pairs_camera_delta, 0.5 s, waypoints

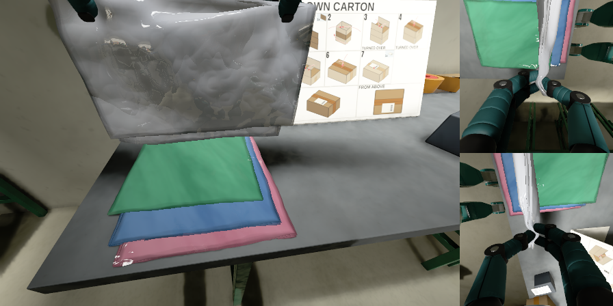R 53 -146 156, 0 76 65, -9 -65 75, 0, tips 0 -10 144, 12 3 145, -12 2 146. L -125 -138 145, 0 76 65, 9 64 -76, 0, tips 0 13 144, 12 0 145, -12 0 146. Base. Head -7 40. Camera 234, 0 -76 -65

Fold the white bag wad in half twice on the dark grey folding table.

R: position x=+1 y=+0 z=+0 rotation rx=+0.1 ry=-0.1 rz=+0.0 thumb thumb_x=+0 thumb_y=+21 thumb_z=-12 index index_x=+0 index_y=-18 index_z=-10 middle middle_x=+0 middle_y=-18 middle_z=-10 | L: position x=+1 y=-1 z=-1 rotation rx=+0.2 ry=+0.0 rz=+0.2 thumb thumb_x=+0 thumb_y=-23 thumb_z=-12 index index_x=+0 index_y=+16 index_z=-9 middle middle_x=+0 middle_y=+20 middle_z=-11 | base forward=-12 left=-71 turn_left=+0.1 | head pan=+0.1 tilt=-0.1
